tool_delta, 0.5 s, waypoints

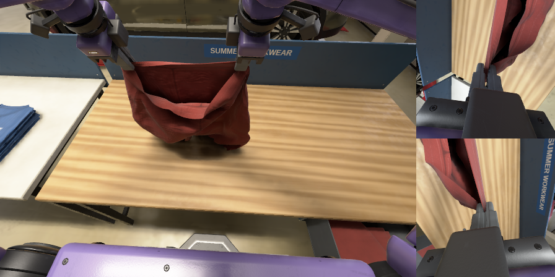R 80 221 381, -1 89 46, 4 -46 89, 4. L -204 229 401, 5 88 47, -5 47 -88, 8. Base. Head 3 54. Camera 1471, 0 81 58, 100 0 0

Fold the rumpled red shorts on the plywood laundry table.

R491538444469496500498 L491461437530497501496 B500500500
